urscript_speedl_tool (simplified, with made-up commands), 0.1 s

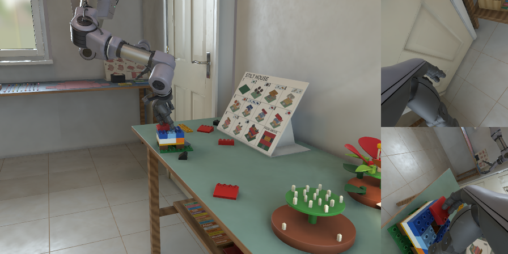R -91 326 1258, 35 92 15, -46 3 89, 73, tips 15 2 124, 25 91 125, 5 91 125, -11 40 66, -27 38 59. L -280 279 2092, -49 85 20, -87 -48 -13, 96, tips 15 12 123, 26 -105 124, 5 -106 125, -16 -106 122, -39 -101 104. Base. Camera 428, 0 26 97, 100 0 0

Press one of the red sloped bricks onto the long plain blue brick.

right: speedl(in_tool([-0.029, -0.021, -0.059, 0.00, 0.00, 0.00]), a=5)
right: rq_move(62)
right: set_thumb([0.000, 0.000, 0.000])
right: set_index([0.000, 0.000, 0.000])
right: set_middle([0.000, 0.000, 0.000])
right: set_ring([0.000, 0.000, 0.000])
right: set_little([0.000, 0.000, 0.000])
left: speedl(in_tool([0.000, 0.000, 0.000, 0.00, 0.00, 0.00]), a=5)
left: rq_move(0)
left: set_thumb([0.000, 0.000, 0.000])
left: set_index([0.000, 0.000, 0.000])
left: set_middle([0.000, 0.000, 0.000])
left: set_ring([0.000, 0.000, 0.000])
left: set_little([0.000, 0.000, 0.000])
set_base([0.000, 0.000, 0.00])
